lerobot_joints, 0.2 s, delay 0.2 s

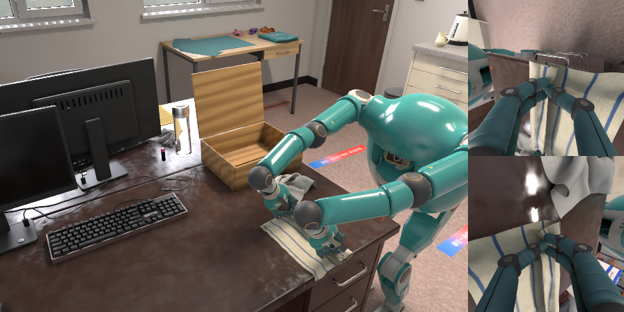R joints 124 17 -124 15 149 -115 -160, 563 -84 34, -59 -2 -81, -81 -1 59, 0, tips 0 -6 146, 12 5 147, -12 4 147. L joints 119 29 -86 28 -65 116 28, 569 121 36, -58 0 -82, 82 1 -58, 0, tips 0 6 145, 12 -3 146, -12 -4 146. Torso joints 323. Base. Camera 1247 599 810, -48 -72 -51, -83 55 1
{"right_j1.pos": 124.0, "right_j2.pos": 17.1, "right_j3.pos": -123.6, "right_j4.pos": 14.6, "right_j5.pos": 149.1, "right_j6.pos": -114.9, "right_j7.pos": -159.6, "right_grip.pos": 0, "right_thumb_x.pos": 0.0, "right_thumb_y.pos": -6.0, "right_thumb_z.pos": 145.6, "right_index_x.pos": 11.5, "right_index_y.pos": 4.9, "right_index_z.pos": 146.5, "right_middle_x.pos": -11.5, "right_middle_y.pos": 3.9, "right_middle_z.pos": 146.7, "left_j1.pos": 118.6, "left_j2.pos": 28.5, "left_j3.pos": -85.9, "left_j4.pos": 28.2, "left_j5.pos": -64.8, "left_j6.pos": 115.8, "left_j7.pos": 28.4, "left_grip.pos": 0, "left_thumb_x.pos": 0.0, "left_thumb_y.pos": 6.0, "left_thumb_z.pos": 145.5, "left_index_x.pos": 11.5, "left_index_y.pos": -3.5, "left_index_z.pos": 145.9, "left_middle_x.pos": -11.5, "left_middle_y.pos": -4.1, "left_middle_z.pos": 146.3, "t1.pos": 323.1, "forward.pos": 0.0, "left.pos": 0.0, "turn_left.pos": 0.0}

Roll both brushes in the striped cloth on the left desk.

{"right_j1.pos": 123.9, "right_j2.pos": 15.2, "right_j3.pos": -130.0, "right_j4.pos": 10.8, "right_j5.pos": 154.6, "right_j6.pos": -115.8, "right_j7.pos": -161.8, "right_grip.pos": 0, "right_thumb_x.pos": 0.0, "right_thumb_y.pos": 10.7, "right_thumb_z.pos": 137.0, "right_index_x.pos": 11.5, "right_index_y.pos": -7.9, "right_index_z.pos": 141.0, "right_middle_x.pos": -11.5, "right_middle_y.pos": -8.7, "right_middle_z.pos": 141.0, "left_j1.pos": 119.6, "left_j2.pos": 28.2, "left_j3.pos": -90.5, "left_j4.pos": 27.5, "left_j5.pos": -60.9, "left_j6.pos": 114.9, "left_j7.pos": 27.5, "left_grip.pos": 0, "left_thumb_x.pos": 0.0, "left_thumb_y.pos": -10.0, "left_thumb_z.pos": 137.2, "left_index_x.pos": 11.5, "left_index_y.pos": 7.7, "left_index_z.pos": 139.9, "left_middle_x.pos": -11.5, "left_middle_y.pos": 8.5, "left_middle_z.pos": 140.2, "t1.pos": 323.4, "forward.pos": 0.0, "left.pos": 0.0, "turn_left.pos": 0.0}
